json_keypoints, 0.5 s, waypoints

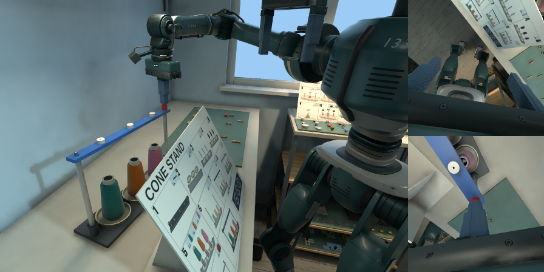R 503 -340 1084, 0 -1 -100, 43 -90 1, 0. L 352 -9 1257, 0 0 -100, 0 -100 0, 110. Base. Camera 689 363 1295, -38 -82 -42, -91 41 3
{"right": {"points": [503.2, -338.8, 1203.8, 498.7, -331.3, 1083.7, 507.2, -349.3, 1083.9]}, "left": {"points": [352.0, -8.6, 1377.2, 352.0, -73.7, 1257.2, 351.9, 56.3, 1257.2]}, "base": [0.0, 0.0, 0.000]}

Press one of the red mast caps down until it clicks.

{"right": {"points": [502.9, -339.0, 1189.3, 498.4, -331.4, 1069.2, 507.2, -349.9, 1069.4]}, "left": {"points": [352.1, -8.7, 1377.2, 352.1, -73.8, 1257.2, 352.0, 56.2, 1257.1]}, "base": [-0.1, 0.0, 0.000]}
